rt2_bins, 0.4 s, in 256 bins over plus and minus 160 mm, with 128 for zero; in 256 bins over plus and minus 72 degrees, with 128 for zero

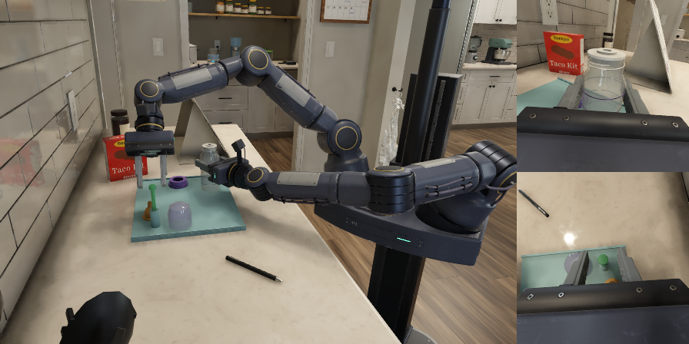R 596 -430 126, 43 48 -76, 75 -67 0, 42. L 351 -481 97, -18 -98 0, -98 18 0, 54. Base. Camera 1103 220 480, -76 -53 -38, -58 82 3

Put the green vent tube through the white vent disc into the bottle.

0 127 128 128 128 128 128 233 128 128 128 128 128 128 153 128 128 128
